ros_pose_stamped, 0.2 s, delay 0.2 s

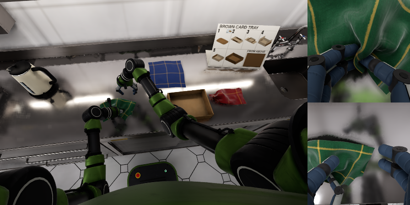R 604 81 100, 0 0 -100, 2 -100 0, 57, tips 0 -38 145, 12 36 147, -12 36 146. L 511 178 22, 42 1 -91, 4 -100 0, 0, tips 0 8 144, 12 -9 145, -12 -5 146. Base. Camera 98 -9 847, 48 -7 -88, -15 -99 0
right_pose: {position: {x: 0.6040, y: 0.0812, z: 0.0996}, orientation: {x: 1.000, y: 0.011, z: 0.000, w: 0.000}}
right_gripper: {position: 0.0568}
right_thumb: {thumb_x: 0.0000, thumb_y: -0.0377, thumb_z: 0.1454}
right_index: {index_x: 0.0115, index_y: 0.0363, index_z: 0.1468}
right_middle: {middle_x: -0.0115, middle_y: 0.0363, middle_z: 0.1464}
left_pose: {position: {x: 0.5108, y: 0.1785, z: 0.0219}, orientation: {x: -0.976, y: -0.019, z: -0.215, w: 0.002}}
left_gripper: {position: 0.0000}
left_thumb: {thumb_x: 0.0000, thumb_y: 0.0081, thumb_z: 0.1435}
left_index: {index_x: 0.0115, index_y: -0.0086, index_z: 0.1452}
left_middle: {middle_x: -0.0115, middle_y: -0.0048, middle_z: 0.1461}
base: {forward: 0.0000, left: 0.0000, turn_left: 0.000}

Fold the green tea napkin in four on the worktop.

right_pose: {position: {x: 0.6016, y: 0.1340, z: 0.0927}, orientation: {x: 1.000, y: 0.014, z: 0.001, w: 0.000}}
right_gripper: {position: 0.0573}
right_thumb: {thumb_x: 0.0000, thumb_y: -0.0377, thumb_z: 0.1452}
right_index: {index_x: 0.0115, index_y: 0.0372, index_z: 0.1464}
right_middle: {middle_x: -0.0115, middle_y: 0.0373, middle_z: 0.1463}
left_pose: {position: {x: 0.5106, y: 0.1787, z: 0.0222}, orientation: {x: -0.974, y: -0.019, z: -0.224, w: 0.000}}
left_thumb: {thumb_x: 0.0000, thumb_y: -0.0174, thumb_z: 0.1279}
left_index: {index_x: 0.0115, index_y: 0.0110, index_z: 0.1353}
left_middle: {middle_x: -0.0115, middle_y: 0.0172, middle_z: 0.1340}
base: {forward: -0.0001, left: 0.0000, turn_left: 0.000}
